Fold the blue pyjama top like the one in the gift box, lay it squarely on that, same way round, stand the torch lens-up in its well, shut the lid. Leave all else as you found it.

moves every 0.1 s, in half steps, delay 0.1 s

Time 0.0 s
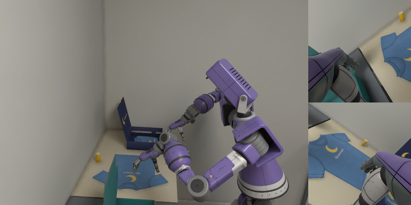C519 R546692645500600500401500511096t515488623i521606624m504606625r487607622e628625688 L501695557500600500599500489096t515512623i521394624m504394625r487393622e557675491

hold
R498500502
R495502509500504502500
R487504520499508504500e507526503
R481508531497512505500e510548502
R472514539497514505500e512564498
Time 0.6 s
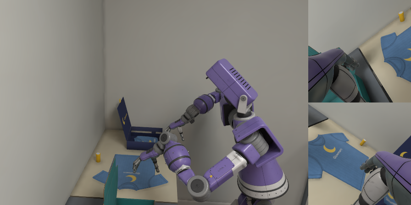C519 R545693647499600500401499513096t515488623i521606624m504606625r487607622e629627688 L501695557500600500599500489096t515512623i521394624m504394625r487393622e557675491

R466524542497518505500e501578496
R459534535495518505500e495592491
R451540522492516503500e479600483
R442548505492512501500e463606473
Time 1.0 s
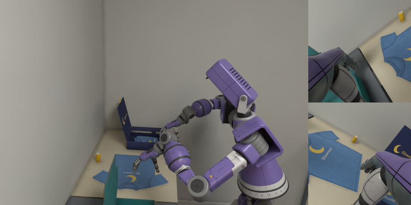C519 R538697655495600497403496525096t515488623i521606624m504606625r487607622e630643687 L501695557500600500599500489096t515512623i521394624m504394625r487393622e557675491

R432550480494506499500e444604464
R424548455494500499500e426596455
R417542432495492497500e411582445
R414530412499486496500e397566437
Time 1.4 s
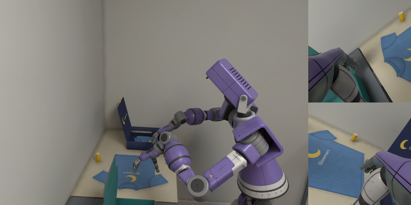C519 R522708650496599490404499529096t515488623i521606624m504606625r487607622e614668677 L501695557500600500599500489096t515512623i521394624m504394625r487393622e557675491

R414514400504484497500e393546434
R421504397508482499500e399530435
R430490400508480501500e405514436
R442482410510482500500e418502442
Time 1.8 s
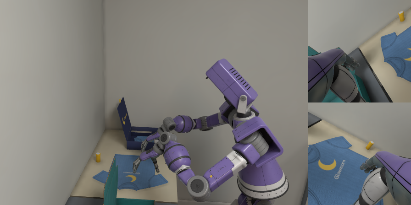C519 R505711630500600493401501517096t515488623i521606624m504606625r487607622e592675664 L501695557500600500599500489096t515512623i521394624m504394625r487393622e557675491

R454480426510484500500e436494451
R469484444508488501500e454492465
R480488465504492501500
hold
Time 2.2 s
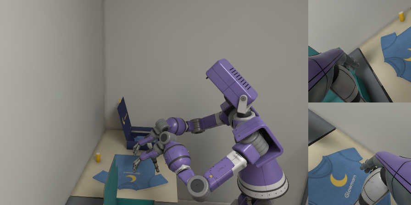C519 R496707616500600500400500507096t515488623i521606624m504606625r487607622e581674656 L501695557500600500599500489096t515512623i521394624m504394625r487393622e557675491

hold
hold
R500500500
hold
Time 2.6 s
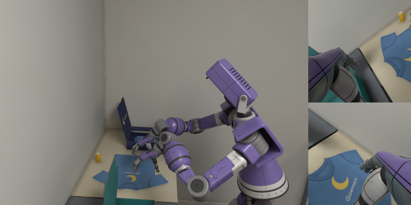C519 R496707615500600500400500506096t515488623i521606624m504606625r487607622e581674656 L501695557500600500599500489096t515512623i521394624m504394625r487393622e557675491

B501498500
B504494500
B507489500
B510483500
B513478500
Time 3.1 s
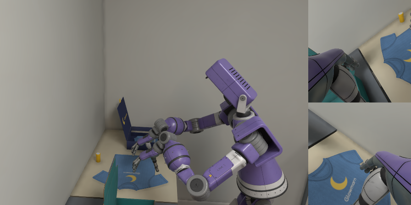C519 R494707618500600500400500506096t515488623i521606624m504606625r487607622e579674660 L500695560500600500599500489096t515512623i521394624m504394625r487393622e555675496

B516474500
B518471499
B520467499
B521464500
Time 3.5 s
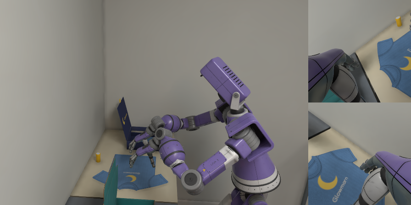C519 R490707628500600500400500506096t515488623i521606624m504606625r487607622e575674669 L495695570500600500599500489096t515512623i521394624m504394625r487393622e551675505

B522463500
B523462500
B523462499
B523462499
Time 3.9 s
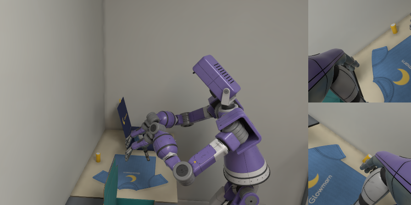C519 R481707646500600500400500506096t515488623i521606624m504606625r487607622e566674689 L487695588500600500599500489096t515512623i521394624m504394625r487393622e542675525

B523462499
B521464500
B519468500
B518471500
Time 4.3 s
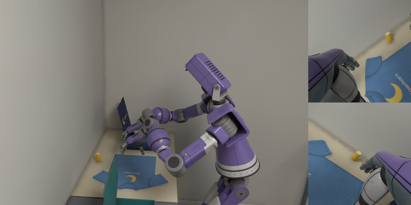C519 R474707663500600499400500506096t515488623i521606624m504606625r487607622e559674705 L479695605500600500599500489096t515512623i521394624m504394625r487393622e534675541

B516475500
B513479500
B510483500
B506488500
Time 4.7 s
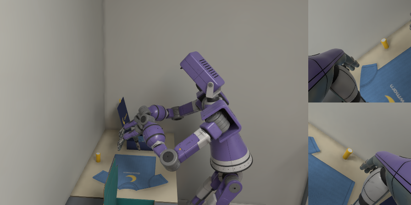C519 R469707673500600500400500506096t515488623i521606624m504606625r487607622e555674713 L474695615500600500599500489096t515512623i521394624m504394625r487393622e530675549

B503494500
hold
hold
hold
